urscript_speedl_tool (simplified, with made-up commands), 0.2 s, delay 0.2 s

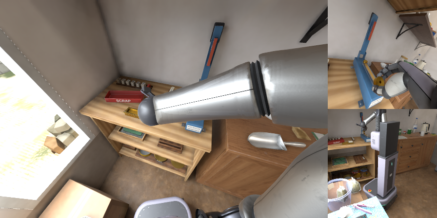R 73 306 313, 11 84 53, 90 -31 31, 21, tips 13 22 104, 20 55 105, 5 56 105, -9 37 47. Base. Head -7 46. Camera 1283, 0 72 70, 100 0 0

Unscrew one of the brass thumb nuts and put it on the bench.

speedl(in_tool([0.000, 0.000, 0.000, 0.00, 0.00, 0.00]), a=5)
rq_move(235)
set_thumb([0.000, 0.000, 0.000])
set_index([0.000, 0.000, 0.000])
set_middle([0.000, 0.000, 0.000])
set_ring([0.000, 0.000, 0.000])
set_base([0.062, -0.032, -0.17])
set_head([0.00, 0.00])
